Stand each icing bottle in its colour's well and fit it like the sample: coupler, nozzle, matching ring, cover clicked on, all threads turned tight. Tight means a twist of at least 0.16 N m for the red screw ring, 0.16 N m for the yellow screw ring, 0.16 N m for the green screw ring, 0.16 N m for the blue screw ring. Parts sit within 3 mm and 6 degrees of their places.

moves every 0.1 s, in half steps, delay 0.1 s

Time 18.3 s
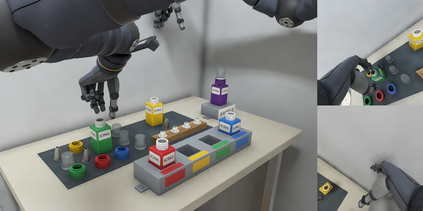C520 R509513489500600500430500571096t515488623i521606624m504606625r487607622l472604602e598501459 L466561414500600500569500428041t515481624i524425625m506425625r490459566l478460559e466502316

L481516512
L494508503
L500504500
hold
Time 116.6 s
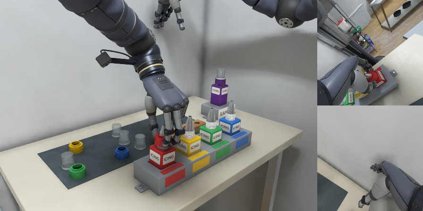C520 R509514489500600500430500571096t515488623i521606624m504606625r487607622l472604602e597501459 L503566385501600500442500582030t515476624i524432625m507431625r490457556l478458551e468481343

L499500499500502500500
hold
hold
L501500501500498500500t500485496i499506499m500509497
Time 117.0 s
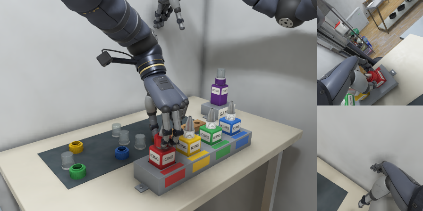C520 R509513489500600500430500571096t515488623i521606624m504606625r487607622l472604602e597501459 L503566384500600500445500583030t515476624i524432625m507431625r490457556l478458551e469481344

L500500500500496500500t500494499i500502500m500504499
L500500500501492501500t500501500i500499500m500499500
L500500500501484501500t500502500i500498500m500498500
L499500499500450500500t500503500i500497500m500497500e485502467
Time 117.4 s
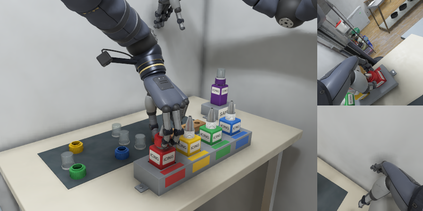C520 R509513489500600500430500571096t515488623i521606624m504606625r487607622l472604602e597501459 L503566384500600500442500582031t515477624i524432625m507430625r490457556l478458551e468481343

L499500499500414500500t500504500i500496500m500496500
L499500499500398500500t500504500i500494500m500495500r500502503l501502502e472504417
L500500497501394499500i500495500r500503504l500501503e474498414
L500500497501394499500r500502506l501502506
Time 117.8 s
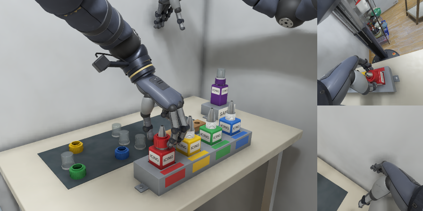C520 R509514489500600500430500571096t515488623i521606624m504606625r487607622l472604602e598501459 L503566385499600500408500539040t515481624i524427625m507425625r490457557l478458551e464481331

L501500499500394500500l500500504e483486409
L503500500500396500500r500500503l500500502
L501500499501400501500r500500502l500500502e493470438
L501500499503418500500r500500502
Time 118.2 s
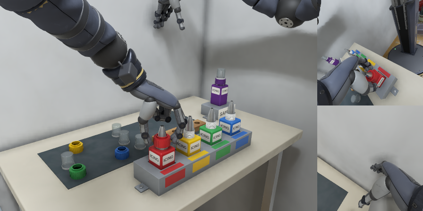C520 R509513489500600500430500571096t515488623i521606624m504606625r487607622l472604602e597501459 L503566384500600499408499462044t515482624i524424625m507423625r490459562l478460556e460479313

L501498499501436499500r500500502e498472477
Re500504500 L503498500500450500500r500500502l500500501e499484487
L503498500500460500500r500500502e501502480
L503500500500460500500l501500501e503536459
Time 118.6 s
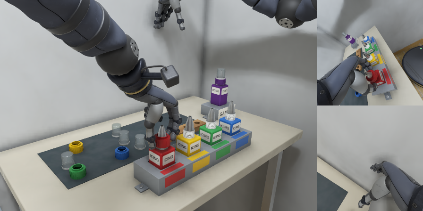C520 R509514489500600500430500571096t515488623i521606624m504606625r487607622l472604602e597501459 L503566384499600500439500421044t515483624i524424625m507423625r490460565l478460558e460473307

L501502499500452500500
L499502499500442500500
L499500501500432500500l500501501
L500500503500422500500
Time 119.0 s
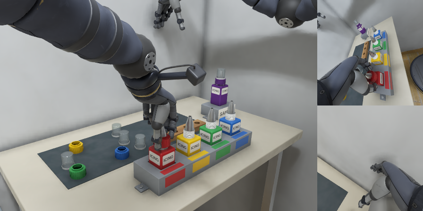C520 R509513489500600500430500571096t515488623i521606624m504606625r487607622l472604602e597501459 L503566384500600499470499405044t515483624i524424625m507423625r490460566l479460559e461484298

L500498503501408501500
L500498503501398501500
L500500503501392501500e522576556
L500500503500392503500
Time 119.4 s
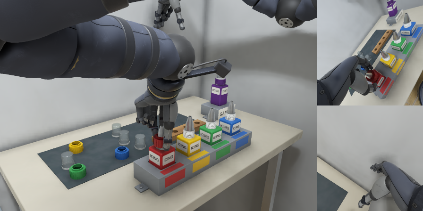C520 R509513489500600500430500571096t515488623i521606624m504606625r487607622l472604602e597501459 L503566384501600500536499407044t515483624i524424625m507423625r490460566l479461560e466500296

L503500503499394501500e532570593
L504502502499398501500
L501500501499414501500e542554573
L504502502497430500500e513502578
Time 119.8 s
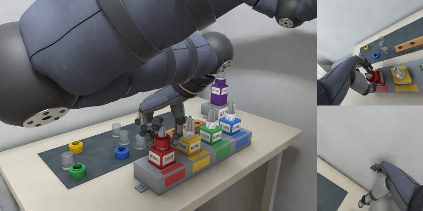C520 R509514489500600500430500571096t515488623i521606624m504606625r487607622l472604602e597501459 L503566384500600501592500460044t515483624i524424625m507423625r490460566l479461560e473515313

L503500500497450500500e488458577
L499498501499476501500
hold
hold
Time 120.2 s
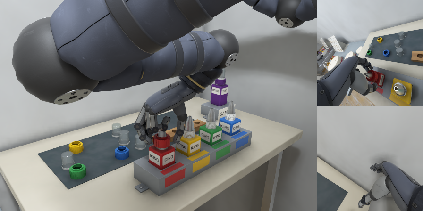C520 R509514489500600500430500571096t515488623i521606624m504606625r487607622l472604602e597501459 L503566385500600501600500497044t515483624i524424625m507423625r490460566l479461560e474513326

L500500497
Lt500495500i500505500m499505500
L500500500500504500500
Li500505500m500505500
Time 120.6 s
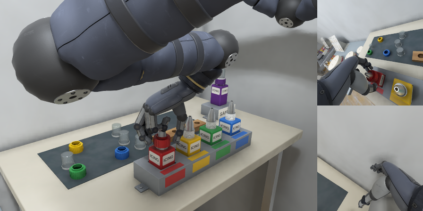C520 R509513489500600500430500571096t515488623i521606624m504606625r487607622l472604602e597501459 L503566384500600500600500497043t515482624i524424625m507424625r490460566l479461560e474513326

L500500500t500496500i500505500m500505500
L500500500499502501500t500496500i500505500m500505500
L501500499499506501500t500501500i499500500m500505500
L501500499500530500500t501494499i499502499m500502499r500500499l500500499e482476487
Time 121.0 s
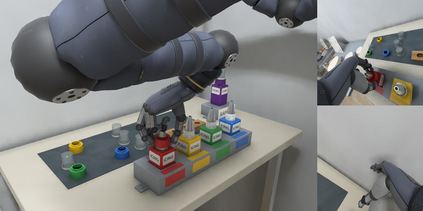C520 R509513489500600500430500571096t515488623i521606624m504606625r487607622l472604602e597501459 L503566384500600500600500495033t515478624i524430626m506430626r490460566l479461560e473513326

L500502500500568500500t501487497i499506499m500505498r500500497l501500497
L500500500499592499500t501486497m500504498e458436441
L500500497500600497500i500506499r500500497l501499497
L500500497501602499500t500485497i499507498m500506498r500500497l501499497e469430420
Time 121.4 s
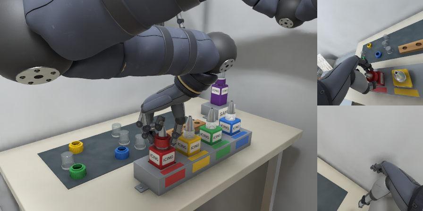C520 R509513489500600500430500571096t515488623i521606624m504606625r487607622l472604602e597501459 L503566384500600499588500453031t516476624i524430626m506431625r490460564l479461557e467504319

L501500499500602500500t500484496i499509498m500507498
L503500500500602500500t500483496r500500497l500500498e482430437
L501500499500602497500i499509498r500500497l500500498
L501502499500598497500l500500498e488422490
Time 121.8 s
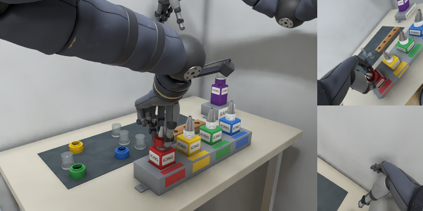C520 R509513489500600500430500571096t515488623i521606624m504606625r487607622l472604602e597501459 L503566384499600499531500405030t515476624i524430625m506431625r490460561l479460555e462489303

L501502499500592497500t500484496r500499497l500499498
L500500500500580497500
L499500501500552500500
L499500501500528500500t501484496m500508497r500499499l500499499
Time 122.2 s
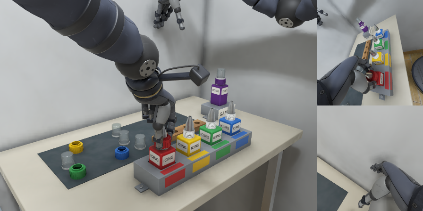C520 R509513489500600500430500571096t515488623i521606624m504606625r487607622l472604602e597501459 L503566384500600500464500407030t514475624i524430625m506431625r490459558l479459552e460469308

L501500499499518499500e507462543
L501500499500518500500e505474528
L500500500500516500500r499499499e502488514
L499500501500514500500e500500503
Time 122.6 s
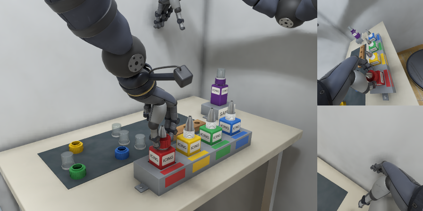C520 R509513489500600500430500571096t515488623i521606624m504606625r487607622l472604602e597501459 L503566384500600500448500415030t515476624i524430625m506431625r490458557l478458551e461460318

L500500500500514500500
L501500499500516500500
L501500499500516500500
L500500500500516500500
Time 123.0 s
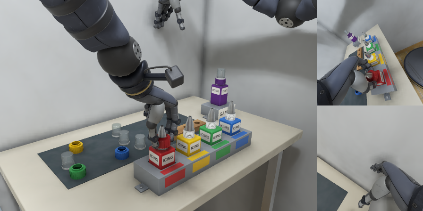C520 R509513489500600500430500571096t515488623i521606624m504606625r487607622l472604602e597501459 L503566384500600500439500421030t515476624i524431625m506431625r490458556l478458551e460464315

Re500502500 L500500500500534500500e498556469
L500500500500556500500
L500500500500574500500
L500500500500590500500
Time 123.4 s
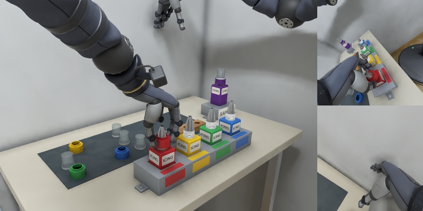C520 R509514489500600500430500571096t515488623i521606624m504606625r487607622l472604602e597501459 L503566384500600500421500439030t515476624i524430625m506431625r490458556l478458551e460475310

L500500500500598500500e509524568
L500500500500602500500
L500500500500602500500e518506590
L500500500500602500500
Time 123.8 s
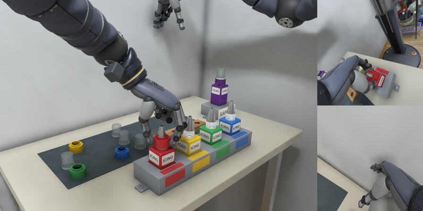C520 R509513489500600500430500571096t515488623i521606624m504606625r487607622l472604602e597501459 L503566384500600500400500505030t515476624i524430625m506431625r490458556l478458551e462481322

L500500500501602501500e526496583
L500500500500602503500
L500500500499578501500
L500500500499538501500
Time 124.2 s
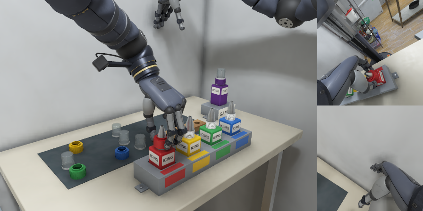C520 R509514489500600500430500571096t515488623i521606624m504606625r487607622l472604602e597501459 L503567384501600501431500573030t515476624i524430625m506431625r490458556l478458551e467481340

L499500499
hold
hold
hold
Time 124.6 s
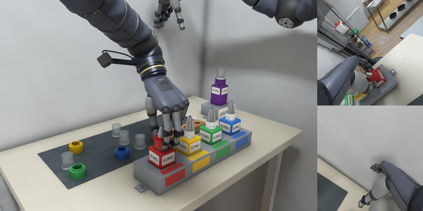C520 R509513489500600500430500571096t515488623i521606624m504606625r487607622l472604602e597501459 L503567384500600500445500583030t515476624i524430625m506431625r490458556l478458551e469482344

Lt499492498i499505499m500503499
L500500500500496500500t500501500i500501500m500501500
L500500500500492500500t500502500i500498500m500499500
L500500500500484500500t500502500i500497500m500497500e496494493
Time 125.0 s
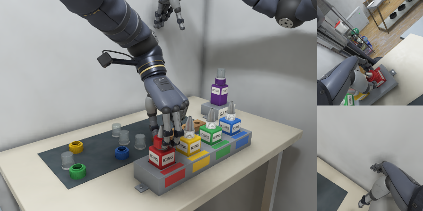C520 R509513489500600500430500571096t515488623i521606624m504606625r487607622l472604602e597501459 L503567384500600500444500583031t515477624i524430625m506430625r490458556l478458551e469482343

L500500500500450500500t500503500i500496500m500496500
L499500499500414500500t500505500i500495500m500495500r500501502l500501501e474502434
L499500496500398500500t500504500m500496500r501503503l500501504
L500500497501394501500r500501506l500501503e473498410
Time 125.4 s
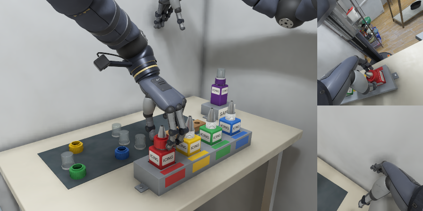C520 R509514489500600500430500571096t515488623i521606624m504606625r487607622l472604602e597501459 L503567385500600500418500557039t515480624i524426625m506426625r490458556l478459551e465482336

L501500499503394500500r500501504l501501505
L501498499501394499500r500500503l500500503e483486409
L501498499501398499500r500500502l500500503
L501500499501404501500r500500502l500500502
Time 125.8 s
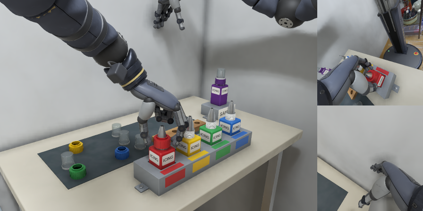C520 R509513489500600500430500571096t515488623i521606624m504606625r487607622l472604602e597501459 L503567384500600500402500481044t515483624i524424625m506424625r490460562l478460556e461480317

L501500499500420500500r500500502
L501498501501436499500r500500502e498472480
L501498501500448500500r500500502l501500501e499478490
L503498500500458500500e501498483
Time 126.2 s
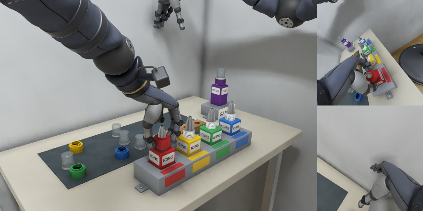C520 R509513489500600500430500571096t515488623i521606624m504606625r487607622l472604602e597501459 L503567384499600500431499428044t515483624i524424625m506424625r490460564l478460558e460474308

L504500499501460499500l500501501e504534463
L503502497500454500500l500501501
L500502497500442500500
L499498501500430500500
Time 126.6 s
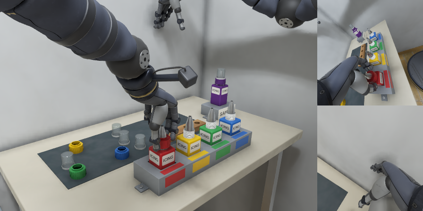C520 R509514489500600500430500571096t515488623i521606624m504606625r487607622l472604602e597501459 L504567384500600499458499409044t515483624i524424625m506424625r490460566l478461560e460480301

L497500503500420503500
L498500504500406503500
L501498504501396501500e520576528
L500498503501394501500
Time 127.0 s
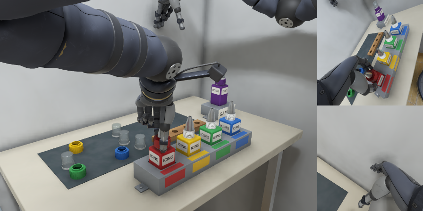C520 R509513489500600500430500571096t515488623i521606624m504606625r487607622l472604602e597501459 L503567384500600499516499401044t515483624i524424625m506424625r490460566l478461560e465496295

L500500503501394501500e529576574
L501502501500392500500
L501500501499396501500
L504500502497414503500e543558572
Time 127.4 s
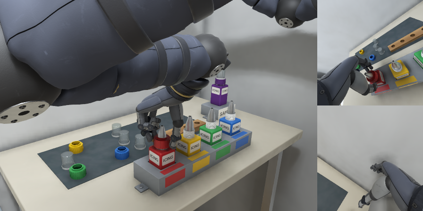C520 R509513489500600500430500571096t515488623i521606624m504606625r487607622l472604602e597501459 L503566384501600501583500444044t515483624i524424625m506424625r490460566l478461560e471512308

L507502502497432500500e515506577
L503502500497452500500e486458579
L497500500499476501500e483460549
hold
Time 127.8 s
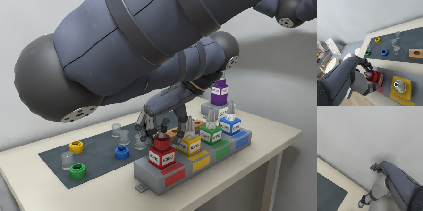C520 R509513489500600500430500571096t515488623i521606624m504606625r487607622l472604602e597501459 L504567384500600500600500493044t515483624i524424625m506424625r490460566l478461560e474515324

hold
hold
hold
L500500503500502500500t500497500i500504500m500503500
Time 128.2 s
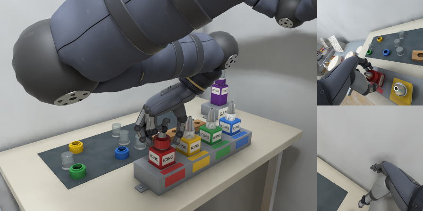C520 R509513489500600500430500571096t515488623i521606624m504606625r487607622l472604602e597501459 L503567384500600500600500496044t515483624i524424625m506424625r490460566l478461560e474513325

L500500503500504500500t500495500i500505500m500505500
Li500505500
Lt500496500i500505500m500504500
L500500497500504500500t500496500i500505500m501500500
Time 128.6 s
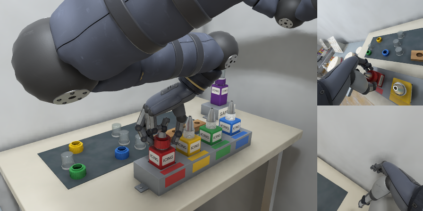C520 R509514489500600500430500571096t515488623i521606624m504606625r487607622l472604602e597501459 L503567385500600500600500495036t515479624i524428625m506428625r490460566l478461560e473513325

L501500499500514500500i500505500m500499500
L500498500500548500500t500499500i499501500m500501500
L500498500500582500500t500492498i499505499m500505499r500500499l500500499e462444451
L500500497500598500500t501483495i499509497m500509497r500500497l501500497
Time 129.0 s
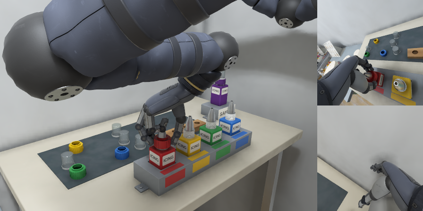C520 R509514489500600500430500571096t515488623i521606624m504606625r487607622l472604602e597501459 L503566385500600500598500478033t516477625i524431626m506428625r490460566l478461560e471510323

L500500497500602500500t501478494i499512497m500511497e464430424
L500498497500602500500r500500497l501499497
L499498499500602500500t500478494i498512497r500500497l501499497e477426429
L499500499501602499500m499510497
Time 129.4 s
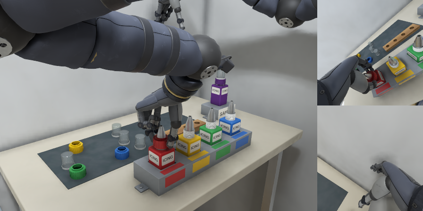C520 R509513489500600500430500571096t515488623i521606624m504606625r487607622l472604602e597501459 L503567384499600499557500418029t516475624i524432625m507430625r490460563l479461557e464496308

L499500499500600497500i498511497r500500497l500500498e487422474
L499500499500596497500r500499497l500500498
L499500501501588499500
L496500501501568499500t499479494r500499498l500499498
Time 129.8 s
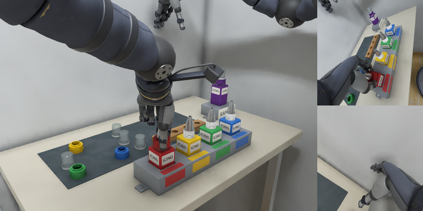C520 R509513489500600500430500571096t515488623i521606624m504606625r487607622l472604602e597501459 L504567384500600499486499401029t516475624i524432625m506430625r490460559l479460554e460479302

L494498503500542500500
L497498503500524500500e507450551
L499500499500520500500r499499499l500499499e506466536
L496500498500518500500e506480527
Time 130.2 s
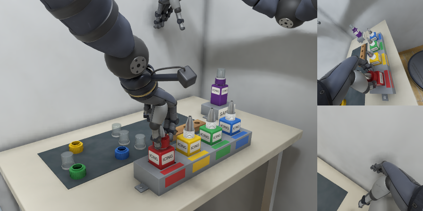C520 R509514489500600500430500571096t515488623i521606624m504606625r487607622l472604602e597501459 L503567384500600500452500412029t516475624i524432625m506430625r490459557l479459552e460463315

L496500501500516500500e502494511
L499500501500514500500r500499499
L501502501500514500500
L500500500500516500500
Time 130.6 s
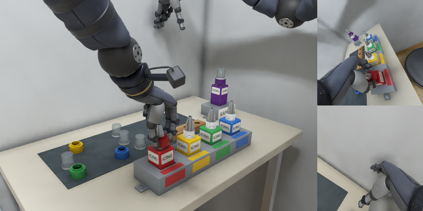C520 R509513489500600500430500571096t515488623i521606624m504606625r487607622l472604602e597501459 L503566384500600500442500419029t516475624i524432625m506430625r490458557l478458551e461462317

L500500500500516500500
L500502500500526500500
L500502500500546500500e501566477
L500500500500564500500
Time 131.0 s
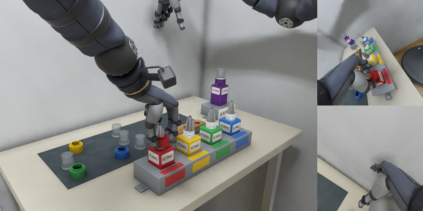C520 R509513489500600500430500571096t515488623i521606624m504606625r487607622l472604602e597501459 L503567384500600500431500428029t516475624i524432625m506430625r490458556l478458551e460470311

L499502501500582500500
L500502503500596500500
L500500503500602500500t499479494m500511496e512518580
L500500503500602500500
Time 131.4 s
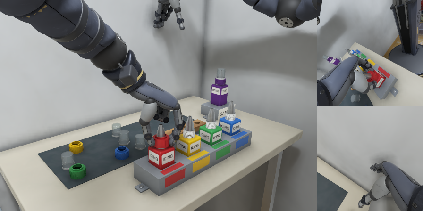C520 R509513489500600500430500571096t515488623i521606624m504606625r487607622l472604602e597501459 L503567384500600500402500478029t516475624i524432625m506430625r490458556l478458551e461481316

L498502504501602501500e521502593
L500502503501602501500
L500500503500604503500t496479494e530492587
L500500503499594501500
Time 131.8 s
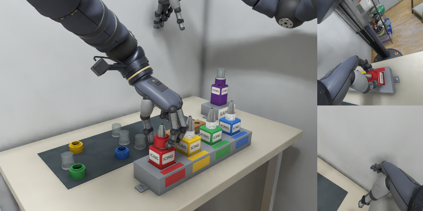C520 R509514489500600500430500571096t515488623i521606624m504606625r487607622l472604602e597501459 L503567384501600501414500551029t519475624i524432625m505431625r490458556l478458551e465483334

L500500503499558501500t491479493m501509497
hold
Lt485480493i499512497
L499500499
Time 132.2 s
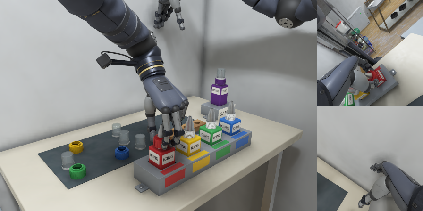C520 R509513489500600500430500571096t515488623i521606624m504606625r487607622l472604602e597501459 L503567385501600500444501583027t524474624i523432625m505432625r490458556l478458551e469482343

hold
Lt490486496i499509498m501506498
Lt497496499i500503499m500502499
Lt500501500i500499500m500499500
